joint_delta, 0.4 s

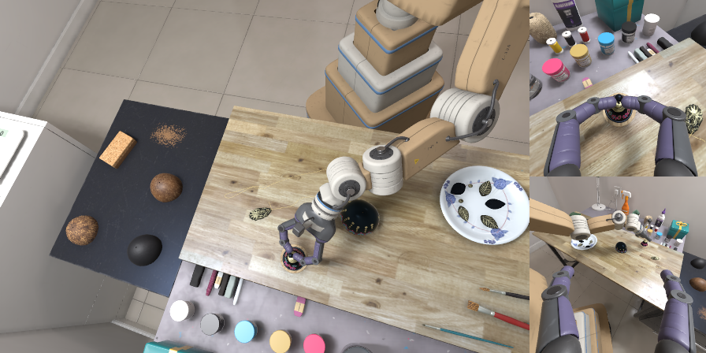R joints 96 17 -55 134 -72 -14 -138, 297 68 361, 24 82 -52, 96 -27 2, 126, tips 0 -74 146, 0 74 147. L joints 39 31 -14 68 -23 -50 139, 638 471 67, 71 22 -67, 29 -96 0, 5, tips 0 13 130, 0 -9 131. Torso joints 442. Camera 619 589 839, -2 -38 -92, -87 47 -17

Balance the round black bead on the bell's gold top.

L492498491487520519491497t500499499i500502499
